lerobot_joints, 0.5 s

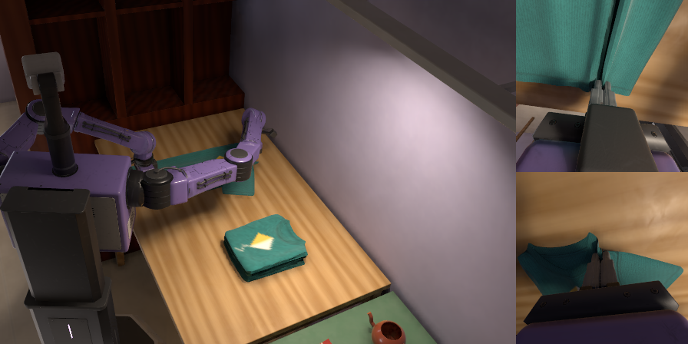R joints 79 61 95 55 -61 -100 -90, 562 -545 806, 0 0 -100, -90 -43 0, 6. L joints 101 -12 69 81 -51 -81 48, 382 -153 807, 0 0 -100, -90 -44 0, 4. Torso joints 671. Base. Camera -1060 -436 2119, 76 -7 -64, -2 -100 8
{"right_j1.pos": 78.9, "right_j2.pos": 60.7, "right_j3.pos": 94.9, "right_j4.pos": 55.5, "right_j5.pos": -61.1, "right_j6.pos": -99.9, "right_j7.pos": -90.3, "right_grip.pos": 7, "left_j1.pos": 101.2, "left_j2.pos": -11.8, "left_j3.pos": 68.5, "left_j4.pos": 81.5, "left_j5.pos": -51.3, "left_j6.pos": -81.3, "left_j7.pos": 47.7, "left_grip.pos": 5, "t1.pos": 671.4, "forward.pos": 0.0, "left.pos": 0.0, "turn_left.pos": 0.0}

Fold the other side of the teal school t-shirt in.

{"right_j1.pos": 82.9, "right_j2.pos": 58.1, "right_j3.pos": 95.1, "right_j4.pos": 53.7, "right_j5.pos": -61.1, "right_j6.pos": -101.9, "right_j7.pos": -88.4, "right_grip.pos": 7, "left_j1.pos": 105.1, "left_j2.pos": -9.3, "left_j3.pos": 70.0, "left_j4.pos": 81.8, "left_j5.pos": -48.7, "left_j6.pos": -84.8, "left_j7.pos": 46.6, "left_grip.pos": 7, "t1.pos": 672.8, "forward.pos": -0.3, "left.pos": 0.0, "turn_left.pos": 0.0}
